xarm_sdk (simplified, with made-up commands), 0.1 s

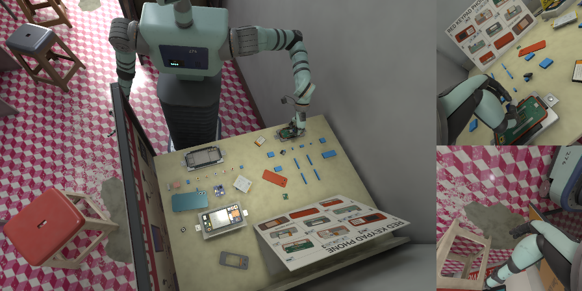R 185 -491 469, 81 -51 -27, 3 50 -87, 81, tips 13 -10 103, 18 89 104, 3 90 105. L 283 505 871, 6 -12 -99, -95 -32 -2, 4, tips 14 -26 90, 15 -49 92, 6 -37 55. Base. Camera 789 122 1759, -42 4 -91, -3 100 6
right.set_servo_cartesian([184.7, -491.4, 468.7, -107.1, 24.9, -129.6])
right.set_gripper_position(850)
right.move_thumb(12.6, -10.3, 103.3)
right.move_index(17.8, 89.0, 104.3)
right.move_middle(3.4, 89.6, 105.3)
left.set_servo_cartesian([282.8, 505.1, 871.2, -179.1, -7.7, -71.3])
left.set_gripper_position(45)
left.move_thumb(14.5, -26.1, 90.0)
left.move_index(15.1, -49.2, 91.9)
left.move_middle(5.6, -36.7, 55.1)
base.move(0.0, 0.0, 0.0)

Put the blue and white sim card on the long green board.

right.set_servo_cartesian([184.8, -491.3, 468.6, -107.2, 24.8, -129.7])
left.set_servo_cartesian([271.4, 510.3, 853.9, -179.3, -7.5, -71.1])
left.set_gripper_position(3)
left.move_thumb(15.4, -28.4, 89.4)
left.move_index(15.5, -45.5, 90.2)
left.move_middle(5.5, -36.7, 55.0)
base.move(0.0, -0.1, 0.0)
